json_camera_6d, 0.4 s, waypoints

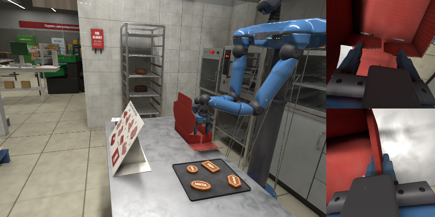R 168 132 1503, -50 86 11, -30 -30 91, 13. L 251 161 1254, -5 95 30, 95 -4 30, 75. Base. Camera 1398, 4 -95 -30
{"right": {"position": [0.168, 0.132, 1.503], "rotation": [-0.810, -0.422, -0.407, -0.302, -0.296, 0.906], "gripper": 0.013}, "left": {"position": [0.251, 0.161, 1.254], "rotation": [-0.298, -0.299, 0.907, 0.953, -0.043, 0.299], "gripper": 0.075}, "base": [0.000, 0.000, 0.000]}

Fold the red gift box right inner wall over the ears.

{"right": {"position": [0.167, 0.151, 1.509], "rotation": [-0.815, -0.414, -0.404, -0.299, -0.297, 0.907], "gripper": 0.009}, "left": {"position": [0.251, 0.166, 1.256], "rotation": [-0.298, -0.298, 0.907, 0.954, -0.050, 0.296], "gripper": 0.075}, "base": [0.000, 0.000, 0.000]}
